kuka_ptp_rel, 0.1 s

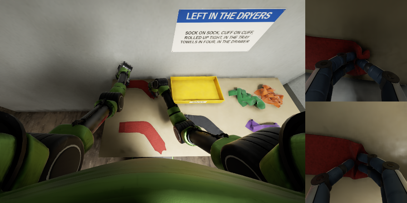R joints -20 17 76 20 -60 142, 592 -12 838, 2 -5 -100, -62 -79 3, 6, tips 0 -12 145, 12 11 146, -12 11 146. L joints -3 40 40 -37 -78 -76, 706 249 839, 12 -6 -99, -1 100 -7, 1, tips 0 10 145, 12 -8 146, -12 -9 147. Torso joints 688. Base. Head 0 63. Camera 97 0 1674, 45 0 -89, 0 -100 0

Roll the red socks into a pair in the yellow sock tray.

R: PTP_REL {A1 -0.03, A2 0.08, A3 -0.12, A4 -0.01, A5 0.05, A6 0.02}
R: GRIP(0.0)
R: SET_thumb({thumb_x 0.0, thumb_y 1.2, thumb_z -0.1})
R: SET_index({index_x 0.0, index_y -1.1, index_z 0.0})
R: SET_middle({middle_x 0.0, middle_y -1.1, middle_z 0.0})
L: GRIP(0.0)
L: SET_thumb({thumb_x 0.0, thumb_y -1.1, thumb_z 0.0})
L: SET_index({index_x 0.0, index_y 1.3, index_z -0.1})
L: SET_middle({middle_x 0.0, middle_y 1.4, middle_z 0.1})
